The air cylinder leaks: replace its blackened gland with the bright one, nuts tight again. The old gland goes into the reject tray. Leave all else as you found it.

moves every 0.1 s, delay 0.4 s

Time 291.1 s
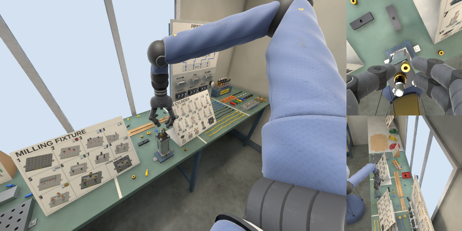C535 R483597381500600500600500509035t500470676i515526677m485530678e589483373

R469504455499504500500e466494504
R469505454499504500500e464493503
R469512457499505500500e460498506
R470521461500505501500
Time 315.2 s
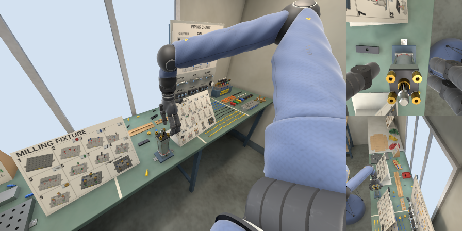C535 R493606380500600499556500417075t500451677i515548678m485548678e597492375

R461498478m500496500e462491508
R453498469m500489500e454488508
R455497465m500495500e458491506
R480498462i500491500e483496502
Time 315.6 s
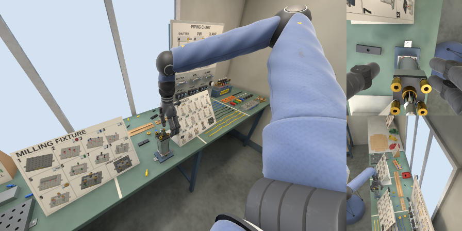C535 R490610382500600499558499418079t500451677i515548678m485555678e591493377

R511499464i500494500
R535498488m500499500
R544498514i500499500
R548499529i500501500e555517490
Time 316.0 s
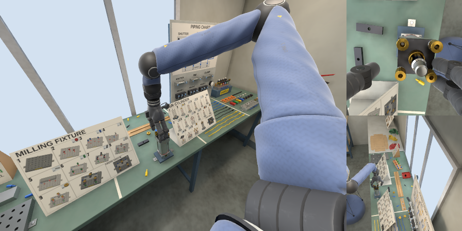C535 R474610370501600500558500419079t500451676i515555678m485550678e575488380

R542499530t500509500i500501500e547514489
R516499533t500506500e517508497
R487499531t500509500e487502506
R464499510t500501500e464494511
